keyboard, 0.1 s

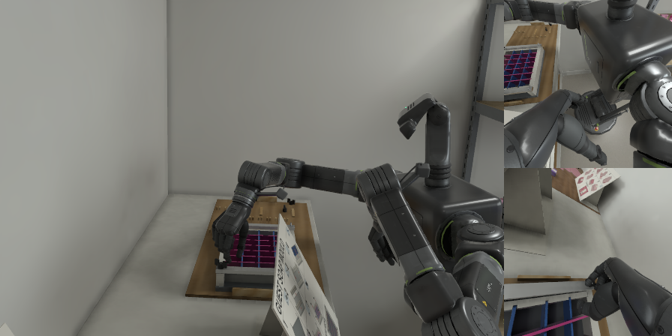R -29 565 1235, 0 100 0, -57 0 -82, 19, tips 15 21 124, 15 66 124, 6 44 75, -10 40 66, -21 39 60. L 363 458 1020, 55 81 -19, 12 -30 -95, 96, tips 15 12 123, 21 -106 124, 4 -106 125, -13 -107 122, -28 -104 102. Base. Camera 659, 1 25 97, 100 -4 0

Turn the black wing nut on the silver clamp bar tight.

R> a6 s2 z2 index -1 1 1
